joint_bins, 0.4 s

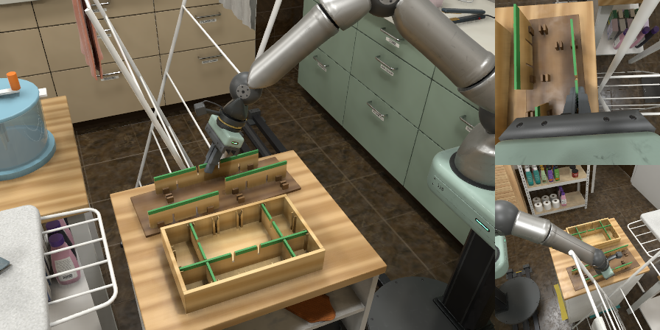R joints 43 48 19 88 3 23 -38, 648 -290 49, 46 2 -89, 4 -100 0, 3. Torso joints 526. Camera 916 617 787, -30 -73 -61, -93 38 0

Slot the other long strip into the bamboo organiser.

127 113 128 127 129 143 133 0 128
